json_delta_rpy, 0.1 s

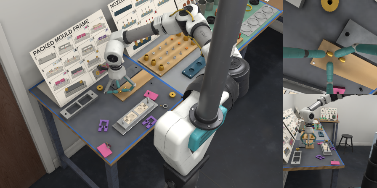R 564 -235 803, 0 -7 -100, -1 -100 7, 21, tips 0 -17 167, 15 9 167, -15 9 167. Base. Camera -283 517 2182, 43 -46 -78, -72 -69 1

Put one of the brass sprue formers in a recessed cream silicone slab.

{"arm": {"position": {"x": -0.1, "y": -0.3, "z": -3.7}}}
